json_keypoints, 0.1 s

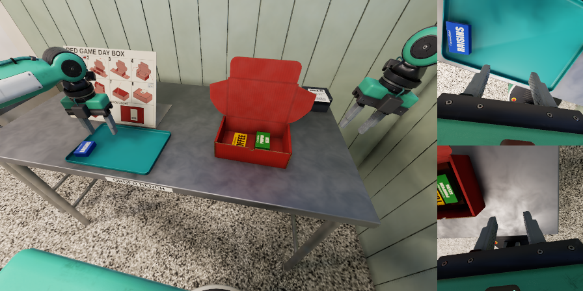R 605 -267 184, 1 21 -98, -3 -98 -21, 43. L 509 484 120, 0 0 -100, 20 -98 0, 65. Base. Head 12 44. Camera 135 18 499, 70 15 -70, 21 -98 0
{"right": {"points": [604.4, -291.8, 301.6, 606.1, -236.0, 190.8, 604.5, -298.0, 177.7]}, "left": {"points": [509.2, 483.8, 239.9, 517.0, 442.0, 119.8, 500.4, 525.5, 119.9]}, "base": [0.0, 0.0, 0.000], "head": [0.208, 0.768]}

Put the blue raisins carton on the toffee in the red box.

{"right": {"points": [604.3, -291.9, 301.6, 606.0, -236.2, 190.7, 604.4, -298.2, 177.7]}, "left": {"points": [492.3, 545.0, 240.7, 500.9, 504.4, 120.3, 482.1, 587.4, 121.1]}, "head": [0.209, 0.767]}
